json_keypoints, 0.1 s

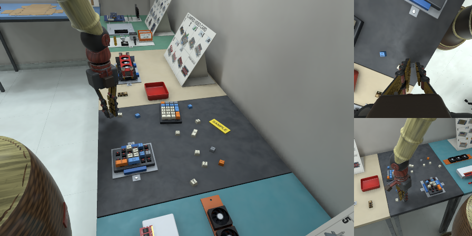R 368 339 60, 1 1 -100, -93 -37 -1, 14. Camera 349 -346 552, 31 72 -62, 93 -37 5
{"arm": {"points": [366.7, 337.9, 180.2, 383.4, 345.2, 60.4, 351.7, 332.4, 60.1]}}

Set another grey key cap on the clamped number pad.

{"arm": {"points": [381.7, 302.7, 198.2, 392.0, 313.8, 78.2, 371.9, 291.5, 78.2]}}
